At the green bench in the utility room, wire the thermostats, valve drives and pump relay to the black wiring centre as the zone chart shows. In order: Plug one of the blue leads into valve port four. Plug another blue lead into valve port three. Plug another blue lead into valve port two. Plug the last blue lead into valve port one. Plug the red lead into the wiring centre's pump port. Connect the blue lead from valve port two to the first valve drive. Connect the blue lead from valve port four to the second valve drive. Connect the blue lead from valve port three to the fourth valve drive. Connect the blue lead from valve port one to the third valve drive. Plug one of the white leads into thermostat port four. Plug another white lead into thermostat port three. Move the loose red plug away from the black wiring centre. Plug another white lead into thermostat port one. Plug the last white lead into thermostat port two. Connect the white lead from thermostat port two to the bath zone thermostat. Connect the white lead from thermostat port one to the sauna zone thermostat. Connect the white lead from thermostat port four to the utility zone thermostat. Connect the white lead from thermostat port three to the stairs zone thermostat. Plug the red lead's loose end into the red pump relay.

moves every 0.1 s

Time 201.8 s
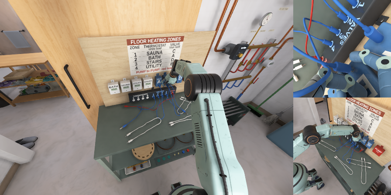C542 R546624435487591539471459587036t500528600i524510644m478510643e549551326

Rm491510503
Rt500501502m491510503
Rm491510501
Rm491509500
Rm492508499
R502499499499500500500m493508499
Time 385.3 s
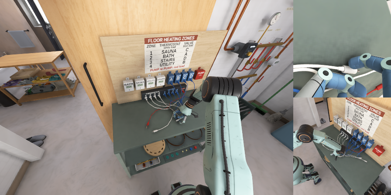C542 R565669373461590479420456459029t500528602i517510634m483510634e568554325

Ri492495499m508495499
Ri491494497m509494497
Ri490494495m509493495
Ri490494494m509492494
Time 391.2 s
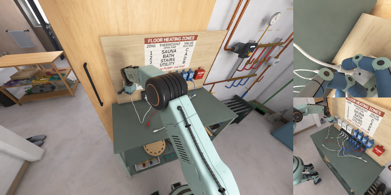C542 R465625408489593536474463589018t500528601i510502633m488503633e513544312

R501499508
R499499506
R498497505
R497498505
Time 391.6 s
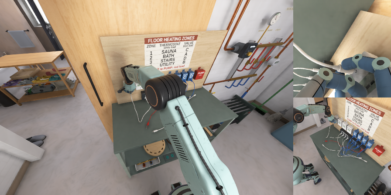C542 R465624411489593536474463589018t500528601i511501632m488502632e513547314

R498499504
R498501505
R499501506
R499501506
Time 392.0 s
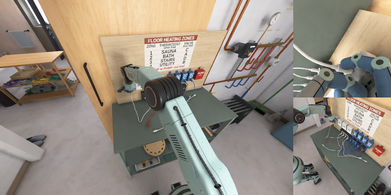C542 R465624412489593536474463589018t500528601i510500632m488500632e512549315

R499499505
R499499504
hold
hold
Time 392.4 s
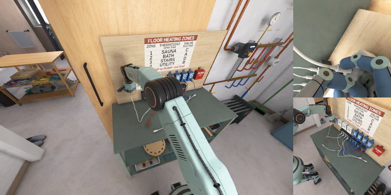C542 R464624413489593536474463589018t500528600i511499631m488499631e512550316

hold
hold
Rt500500501i508504505m492504503
Rt500499498i511508506m490508505
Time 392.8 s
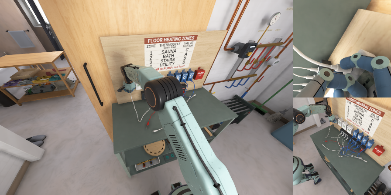C542 R464624413489593536474463589020t500528601i513500633m486501632e512550316

Rt500498499i510513508m490514508
Rt500497500i511512507m489512507
Rt500497499i509507505m492507505
Rt500500498i512509505m490509505
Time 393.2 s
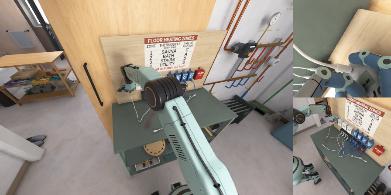C542 R464624413489593536474463589033t500525600i522508640m477508639e512550316

Rt500502499i513510504m490510504
Rt500503501i512511504m490512504
Rt500502502i506508502m491513504
R500501503500499500500t500502503i499505501m496512503
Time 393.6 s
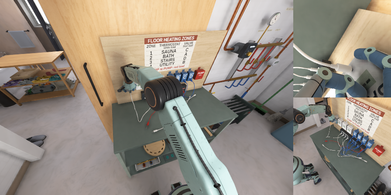C542 R464624413489593536474462589048t500527600i533513643m469512642e512550316

R499501503i496504499m502509501
hold
R499500503
R500499499i498504500
R502498495500500500500
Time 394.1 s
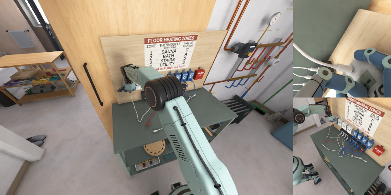C542 R465624412489593536474462589048t500529602i530515643m469514643e512549315

R503497492m502505500
R503497490i498502500m503501499
R503497489i499501500
R504497490
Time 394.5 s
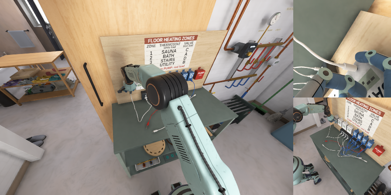C542 R466622408489593536474462589048t500529602i528518643m473518642e514544312

R503498494499501500500
hold
hold
Ri494495502m506494502
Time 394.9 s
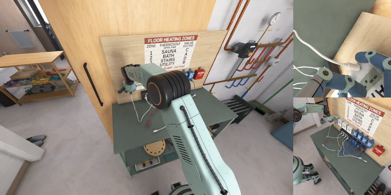C542 R467622407489593536475463589047t500528602i528518643m473518642e514542311

hold
Ri494495502m506495502
Ri493496502m507495502
Ri493496502m507496502
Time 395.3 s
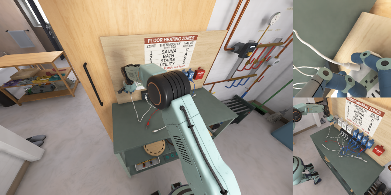C542 R467622407490593536475463589036t500529602i522513645m480512645e514542311

Ri493496501m507496501
Ri491495499m509495499
Ri490494498m510494498
Ri490494497m510494497
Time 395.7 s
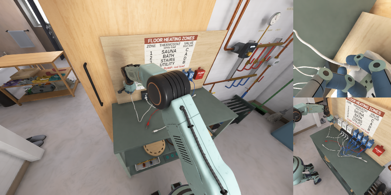C542 R467622407490593536475463589021t500528602i513508646m489507645e514542311

Ri489494496m510494496
Ri489494495m511494495
Ri489495495m512494494
Rt500500498
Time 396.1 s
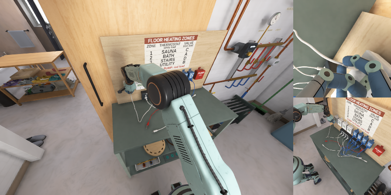C542 R467622407489593536475463589016t500528602i510504645m492503645e514542311

R501499500t500499498
R501498501i489497495
R500497502m510496495
R499497503
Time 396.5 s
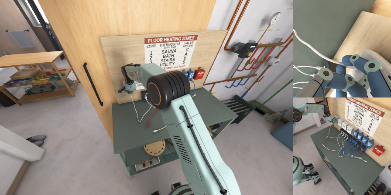C542 R467621407490593536475463589014t500528600i510502645m492502645e514543311

R498499504
R497501505
R497502506
R498502507
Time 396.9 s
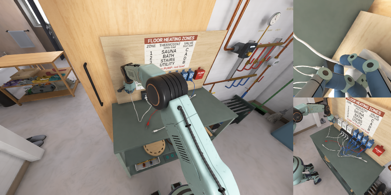C542 R466621409490593535475463589014t500527600i510498645m492498644e513545313

R499502509501500500500
R500501510
R500500510t500500499i489506498
R499498511i490509498m509507498
